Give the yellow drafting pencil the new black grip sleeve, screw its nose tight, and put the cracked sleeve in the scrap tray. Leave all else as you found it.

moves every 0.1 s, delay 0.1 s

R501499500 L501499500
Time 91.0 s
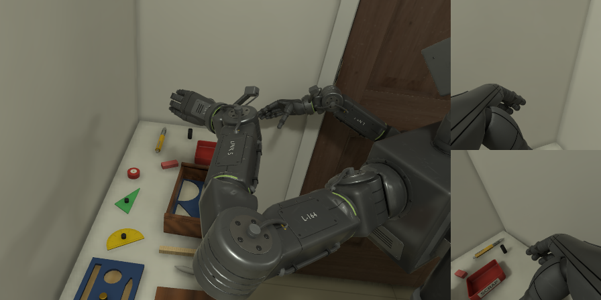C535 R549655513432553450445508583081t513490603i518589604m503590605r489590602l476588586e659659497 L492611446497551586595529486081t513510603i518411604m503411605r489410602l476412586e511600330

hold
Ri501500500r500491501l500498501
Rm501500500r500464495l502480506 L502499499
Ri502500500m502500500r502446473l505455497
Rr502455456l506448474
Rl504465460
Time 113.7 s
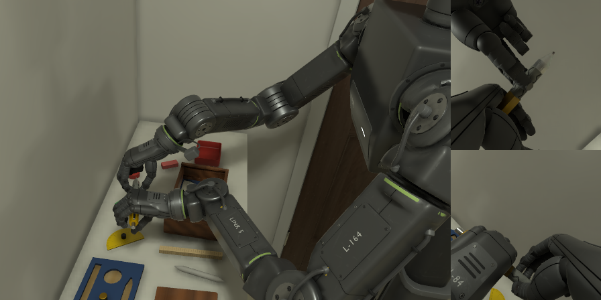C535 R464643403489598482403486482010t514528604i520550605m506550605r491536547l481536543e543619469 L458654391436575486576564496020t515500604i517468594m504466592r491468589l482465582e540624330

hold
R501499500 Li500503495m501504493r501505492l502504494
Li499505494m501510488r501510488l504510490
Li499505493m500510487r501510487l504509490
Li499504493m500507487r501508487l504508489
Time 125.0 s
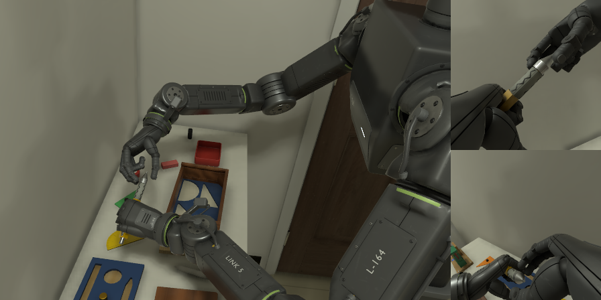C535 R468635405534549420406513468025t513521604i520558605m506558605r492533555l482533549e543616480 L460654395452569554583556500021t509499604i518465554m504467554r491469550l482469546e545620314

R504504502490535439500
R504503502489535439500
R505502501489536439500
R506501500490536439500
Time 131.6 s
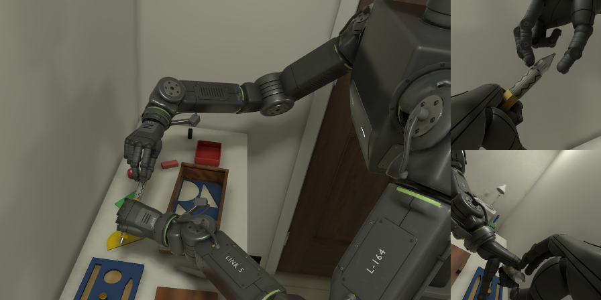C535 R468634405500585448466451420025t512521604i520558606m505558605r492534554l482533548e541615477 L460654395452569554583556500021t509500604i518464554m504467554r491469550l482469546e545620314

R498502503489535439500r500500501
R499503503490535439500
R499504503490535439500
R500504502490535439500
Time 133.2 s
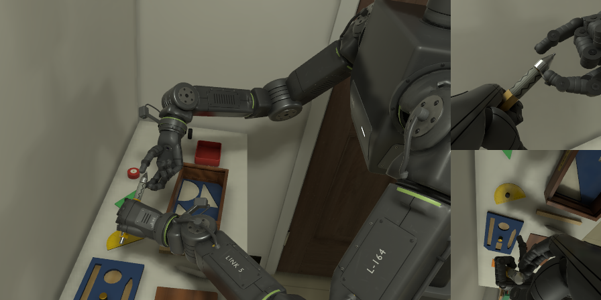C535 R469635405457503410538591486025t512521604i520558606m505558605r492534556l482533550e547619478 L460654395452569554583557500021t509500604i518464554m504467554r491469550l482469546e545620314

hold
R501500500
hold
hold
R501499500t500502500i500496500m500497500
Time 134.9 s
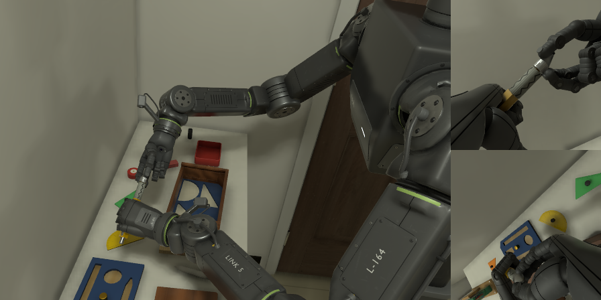C535 R468635405506504400456590501010t513528604i520549605m506551605r492534553l483533548e546618480 L460654395453569554583556500021t509499604i518464554m505467554r491469550l482469546e545620314

R498496499510466561500r500500498l500500498e493494501
R499495499510466561500r500500498l500500498
R500495498510465561500
R501495498510465561500t501513495r500500498l500500498
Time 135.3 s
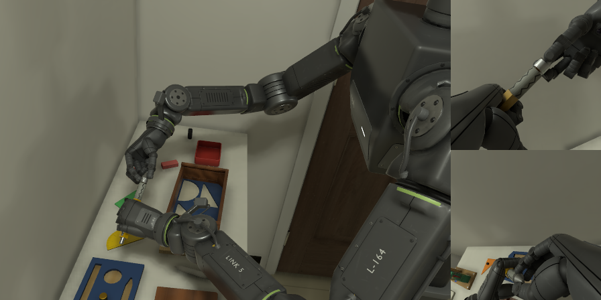C535 R468635405532535412409538482009t513528604i521549606m505549605r492533551l482533546e544616480 L460654395452569554582557500021t509499604i518464553m505467554r491469550l482469546e545620314

R502495498510465561500
R503495498510465562500
R504495498510465561500r500501498l500501499
R505496498510465561500
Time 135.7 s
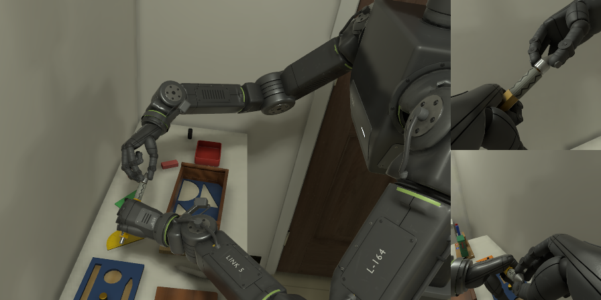C535 R468634405525571434421476444009t513528604i521549606m505549605r492533549l482533544e542615479 L460654395452569554582557500021t509500604i518464554m505467554r491469550l482469546e546620314

R506498499510465561500
R506499499510465561500
R506499500510465561500
R506500500511465561500i498492497r499501499l500501499
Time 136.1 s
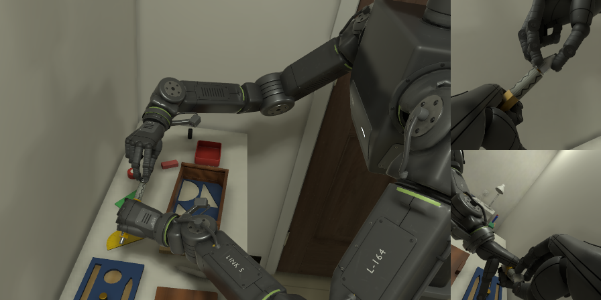C535 R468634405489586450483449416009t513528604i521549606m504549605r492534548l482534543e542615477 L460654395452569554582557500021t509500604i518465554m504467554r491469550l482469546e546620314

R506501501511465561500
R506502501511465561500
R505503502511465560500
R504503503510465561500
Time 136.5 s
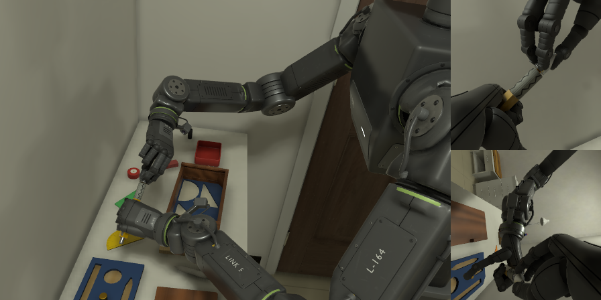C535 R469634405450570449551477417009t513528604i521549605m504549605r491535547l482535543e542615478 L460654395452569554582557500021t509499604i518465554m504467554r491469550l482469546e545620314

R503504503510466559500e501497509
R502503503509472550500
R501502502507479538500
R500500501504487523500
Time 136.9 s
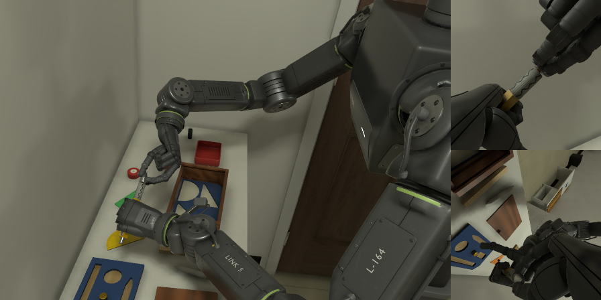C535 R469635405436538433577532444009t513528604i521549605m504549605r491535547l482535542e543615481 L460654395452569554583556500021t509499604i518464554m504467554r491469550l482469546e545620314

hold
hold
hold
R501499501 Lt495499499i499501499r500499499l500499499
Rt500510497i498493498m500496498r500501500 Lr501499498l499499499
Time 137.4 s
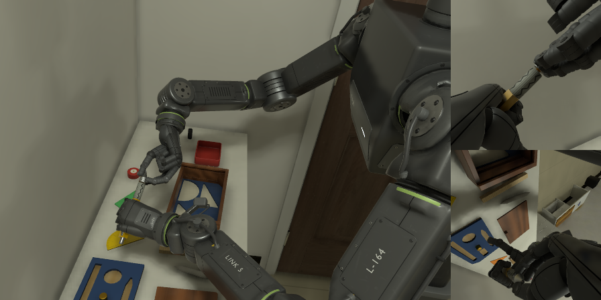C535 R469634405437531429576544452009t513528604i521549605m504549605r491535547l482535542e543614482 L460654395453569554583556500021t509499604i518464554m505467554r491469550l482469546e545620314

R501499501500501500500t500503499i499498499m500499499 Lm500499500l499498498
R501499500500502498500t500499500i500501500m500501500r500499500 Lr500498497l498497497
R501499500499505493500t500498500i500501500m500501500r500499500 Lm500498499l499497497
R501498499497509484500t500498500i500501500m500502500 Li500499498r499497498
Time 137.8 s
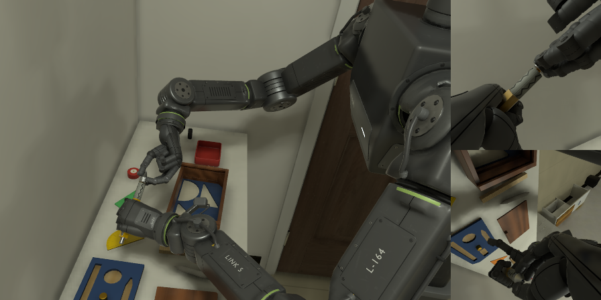C535 R469634405436532430576544451010t513527604i521550606m504550605r491536547l482535542e543614482 L460654395453569554583556500020t504498603i517465554m504466554r492469549l482469546e545620314

R501497499494518468500t500497500i500502500m500503500
R500496498492527453500t500494500i500507499m500507500r500500501l500500501
R499495498491532444500t500496500i500508499m500508500r500500503l500499503
R498495498490534441500i499505499m501506500r500499503 Lt497500500i501500501m500501500r500500502l502498500
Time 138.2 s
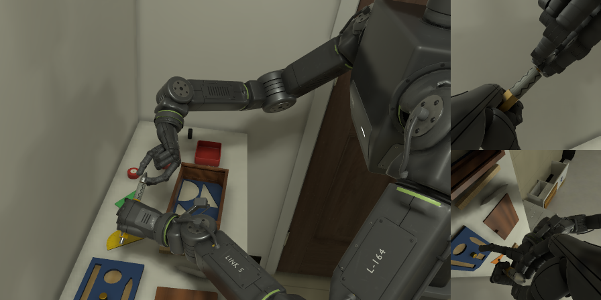C535 R469634405437549439574514434017t513524604i521553606m504554605r491535547l482535543e543615480 L460654395453569554583556500020t504498603i517465553m504466554r492468548l481469546e545620314

R498496499490535440500i499502500m501502500r500499506l501498505 Lr500500503
R497496499490535439500l500499502 Li501500502m500502500r499499504l502497499
R497497500490535439500t500499500e496499497 Li501499501l501496498
R496498500489535439500r500500502l500500501 Li500499500r499498500l501497497
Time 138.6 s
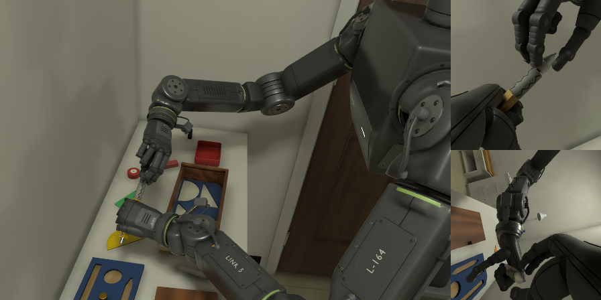C535 R469634405463579452529461413025t512521604i520558605m505559605r492534553l482533547e542615478 L460654395452569554583556500020t501498603i518465554m504467554r492469551l483469547e545620314

R496499501489535439500 Li500499498m500499500r499498498l500497496
R497501502489535439500r500500501l500500502
R497501502490535440500r500500501l501500501
R497502503490535440500l501500501
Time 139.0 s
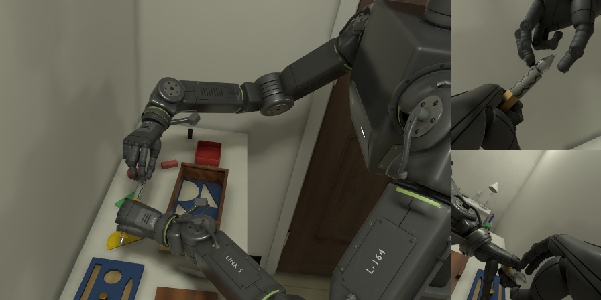C535 R468634405505584446457453423025t512521604i520558605m505559605r492534555l482533548e541615477 L460654395452569554583556500020t501499603i518464554m505467554r491468551l483469546e545620314

R498503503490535440500l501500501e502499506 Lt497499499i499501499m500499499r501500498l499499499
R499503503490535439500l500500501 Li498501498r501500496l498499499
R501504503490535439500 Li498502498m500498499r502500496l497498498
R502504502489535439500 Li498501498r501499496
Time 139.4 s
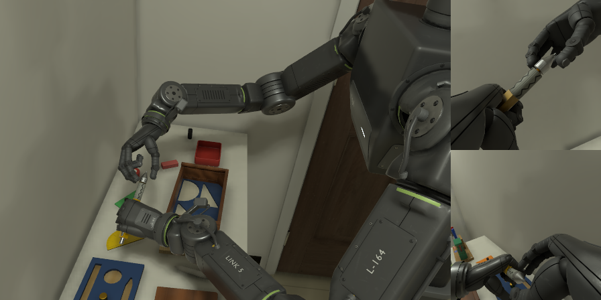C535 R468635405532559426409497458025t512521604i520558605m505559605r492534556l482533549e542615479 L460654395452569554583557500019t499498603i517465554m504466554r492469549l482469547e545620314

R503504502489535439500 Li500500498r500498498l499497497
R504503502490535439500 Li501498499r499497500l501496497
R504502502490535439500
R505502501490535439500
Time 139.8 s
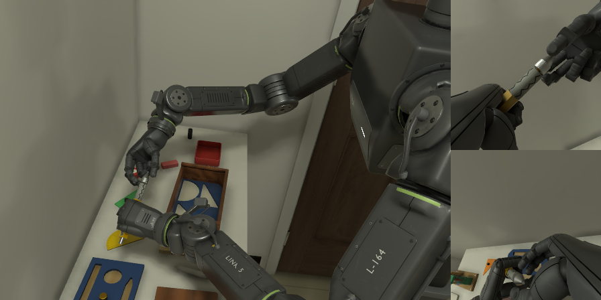C535 R468635405526521406421561492025t512521604i520558605m505559605r492534556l482533550e545616481 L460654395452569554583556500019t498497602i516466552m504466553r493469547l481469546e545620314

R505502500490535439500 Lt497499499i501499501m500501500r499500504l502499500
R506501499490534439500 Li501499502r498500506l502499499
R506500499490534439500e500502497 Li502499502m500502501r498499507
R506499499491534441500e499501496 Lt499500500m500502500r498498505l501497497
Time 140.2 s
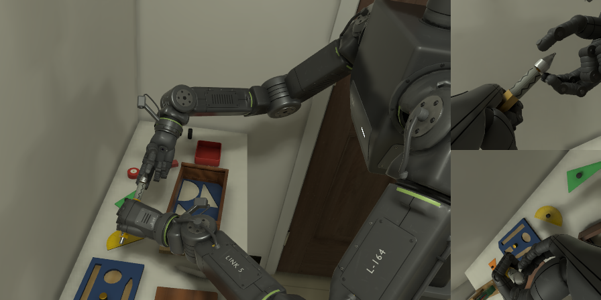C535 R469635405490499401483599501025t512521604i520558605m505559605r492534556l482533550e547618480 L460654395452569554583556500019t496497602i517465554m504466554r492469550l483469547e545620314

R505498499492528450500 Li500500499r499499500l500497496
R504498499494521462500 Li499500497m500499499r501500496
R503498499496512477500
hold
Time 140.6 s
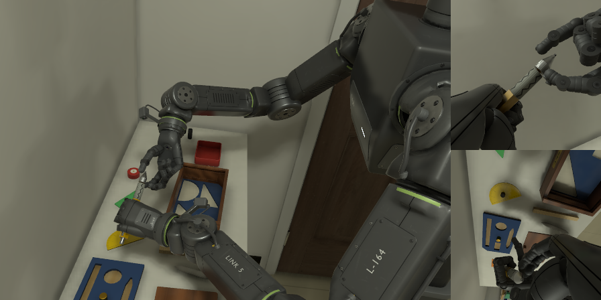C535 R469635405456505410542589484025t512521604i520558605m505559605r492534556l482533550e547619479 L460654395452569554583557500018t495497602i518464554m505468554r491468553l483469546e545620314

Lt498500500i499500500m500499500r500500497l500498501
R501499501500501500500 Lm500499500r500500495l499497501
Lm500498500r500499494l498496501
Lr500498494
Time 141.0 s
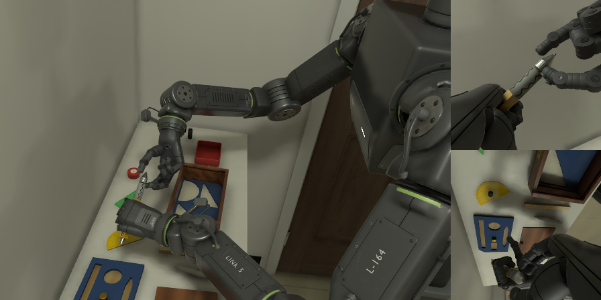C535 R469635405452508413549585480025t512521604i520558605m505559605r492534556l482533550e547619478 L460654395452569554583556500019t494497602i517465554m504466554r492469550l482469547e545620314

R501500500t500501500i500498500m500498500 Li500500499r500497497l499497498
R500500500500499501500t500507500i500496500m500493500 Li500500498r500498500l500497496
R500501500t500509500i500496500
R500500500500499501500t500503500i500495500m500496500
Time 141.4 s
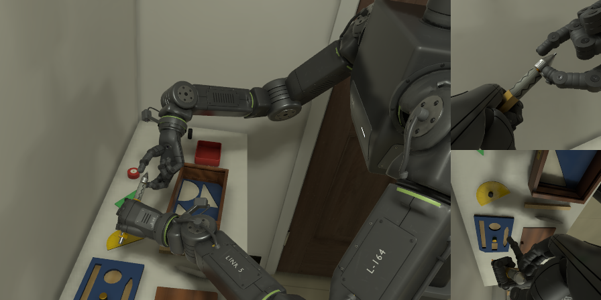C535 R469635405452507413549585480022t512522604i520557605m505557605r492534556l482533550e547619478 L460654395452569554583556500019t493496602i517465554m504465554r492468545l481468547e545620314

R501500500500499503500t500502500i500495500m500496500
R501500501501496508500t500497500i500495500m500501500 Lt498499499i501500500m500501499r500501505l501500499
R500500501502491516500t500502500i500500499m500499500 Lm500502499r499501508l502500498
R499500501505482532500t501508498i500498499m500497498r500500498l500500499 Lr499501509l502499497
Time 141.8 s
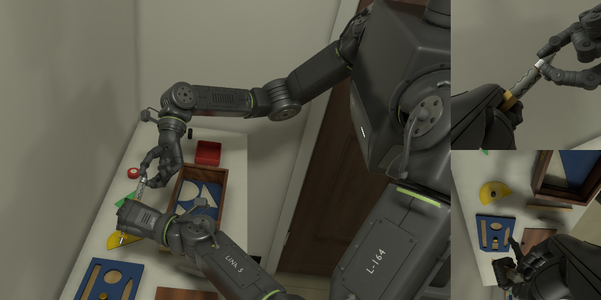C535 R469635405453506412546587482013t512526604i520551605m505552605r492534556l482533550e547619478 L460654395453569554583556500019t493496602i517465554m504466554r492468546l482469547e545620314

R497500501508474547500t501513496i499496498m500493497l501500498 Lm500502498r499498508l502497496
R496500502509468557500t501509497i499497499m500494498r500500497 Li500499499m500500499r500498501l501497496
R496500502510466560500t500508498i499497499l501500498 Li499499498r500499496
R497499501510466561500t499509498i499496499m499493498r500500498l500500498
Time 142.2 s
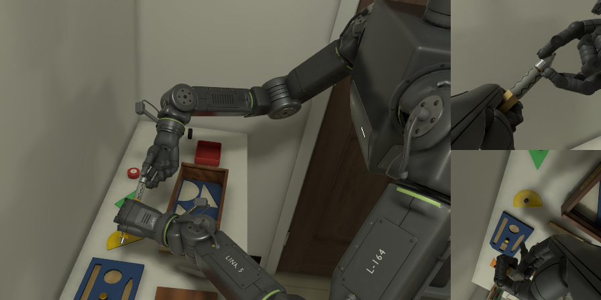C535 R468635405479498402502600498010t514529604i520551604m505552605r492533554l482533548e547618480 L460654395452569554583556500017t491496601i518465554m505468553r491468556l483470546e545620314

R497497500510466561500t499510497m499493497r500500498l500500498
R497496499510466561500t499512496i499495499r500500498l500500498
R498496499510466562500t499513496i500494498m500493497r500500498 Lt498499499i501500501m500498502r500500497l498497502
R499496498510466562500r500500498l500501498 Lm500497502l497496503
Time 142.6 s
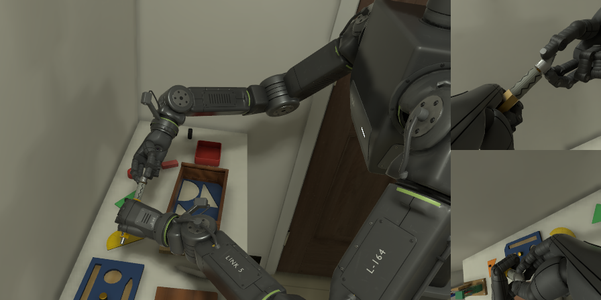C535 R468635405519513403433574497009t514529604i519550605m504551605r492533551l482533546e545617480 L460654395452569554582557500017t491496601i517465553m505467553r492468552l483470545e545620314

R500495498510466561500 Lt498499499m500496502r500500496l496495502
R501495498510466561500 Lm500496501r500499495l498495501
R502495498510465561500t498512495r500501498l500501499 Li500499499m500498500l499496498
R503495498510465561500 Li499499498m500500498r500498498l501497495
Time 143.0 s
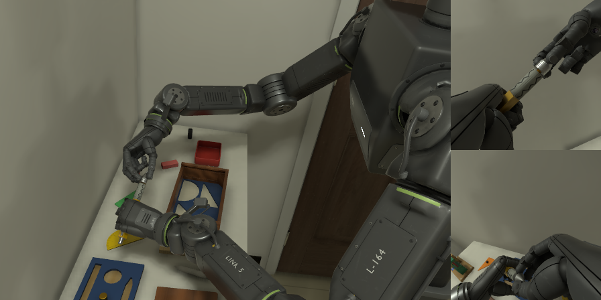C535 R468635405534549420406513468009t514529604i520549604m505551605r492533549l482534544e543616479 L460654395452569554583556500017t489495600i518465555m504464556r492468548l480468549e545620314

R504495498510465561500
R505496498510465561500
R505497498510465561500 Lt499500499i500500499m500502498r500501504l502500498
R506498499510465561500r500501499l500500499 Lt499500500m500503498r500501507l502501497
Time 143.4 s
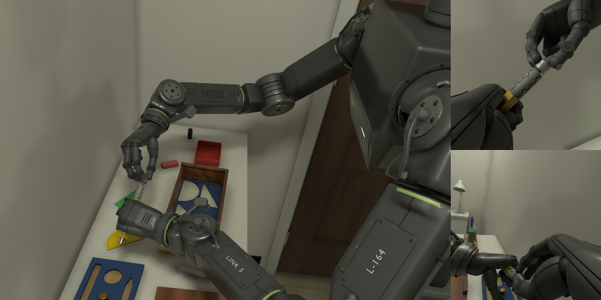C535 R468634405514580441440460431009t514529604i520549604m505551605r492534548l482535543e542615478 L460654395452569554582557500017t489495600i517465554m504465555r492468546l481468547e545620314

R506499499510465561500e498498502 Lm500504497r500501509l503500495
R507501500510465561500e499498503 Lr499499508l502499494
R506501501510465561500e500498504 Li501500499r499499502l501497495
R505502502510465561500e501498504 Lm501498500r500499496l499497498
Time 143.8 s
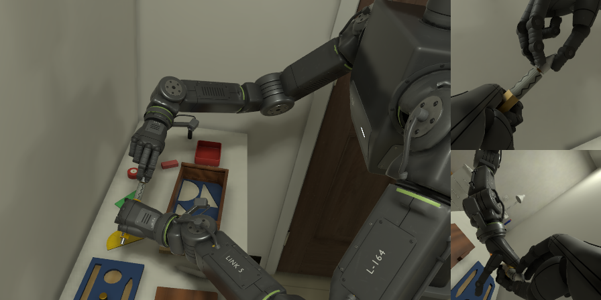C535 R469634405473583452511453413009t514529604i520549604m505551605r492535547l482535543e541615478 L460654395452569554582557500015t488495600i517465553m504469552r492469555l483470545e545621314

R505503502511465561500
R504504502511466561500t497513496r499501500
R503504502510467559500 Lt501501500i499499500m499498502r500500496l500497502
R502503502508472550500t496510497i499497500m501494498 Li498498500m498497502r500500494l499496503
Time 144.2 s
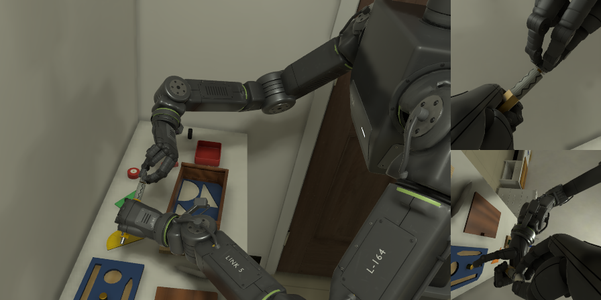C535 R469634405441557443568498427009t514529604i520549604m504551605r492535547l482535542e543615480 L460654395452569554582557500015t488494600i518465553m505467552r492468552l482470545e545620314

R502502502507478538500t496508497i499498500m501495498 Lt501500500m498496503r499499493l499495503
R501501501504487523500 Li498498500r499498493l499495501
Li500499499l499496498
Rt499508497i499497499 Li501500497m501500498r500499501l500498495
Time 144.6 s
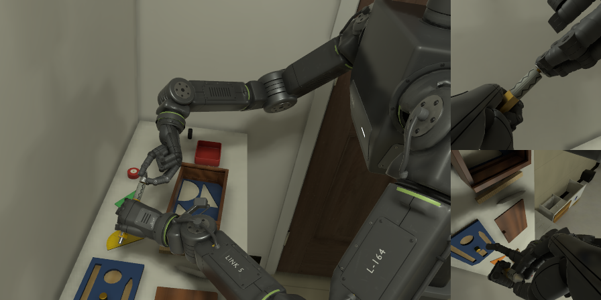C535 R469635405437532430576542450009t511529604i520550605m505552605r491536547l482535542e544615481 L460654395453569554583556500018t489495600i516464555m503464556r491468546l481468549e545620314

hold
Rt500509497
Rt500507498m500496498
Rt500502500i500499500m500499500
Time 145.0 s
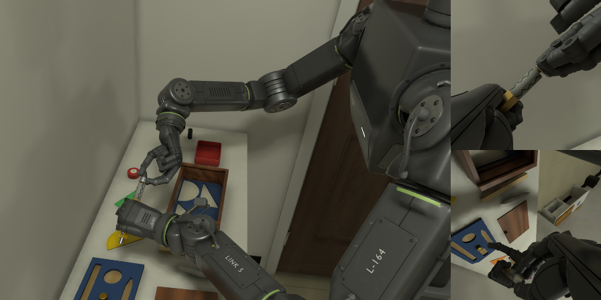C535 R469635405437531429576544452010t511528604i520549605m505551605r491536547l482535542e544615481 L460654395453569554583556500017t489495600i517465553m504465555r491468546l482468547e545620314

R501499500500501499500t500499500i500501500m500501500
R501499500499505493500t500499500i500502500
R501498499498509484500t500498500i500502500m500502500
R501497498495518468500t500497500i500503500m500503500
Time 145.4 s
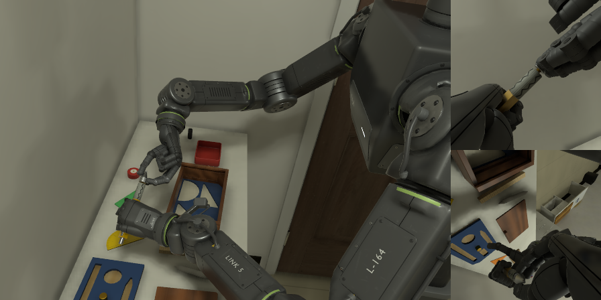C535 R469635405436533431576539449012t510527604i520551605m505553605r491536547l482535542e544615481 L460654395453569554583556500017t489495600i517465553m504465555r492468546l482469547e545620314

R500496498492526453500t500495500i500506500m500506500r500499501l500500501
R499495498491532444500t501495500r500498503l501498502
R498495498490534440500t502496500i500504500m500503500r500499505l500499503
R497496498490535439500i500502500l501498504e495498495
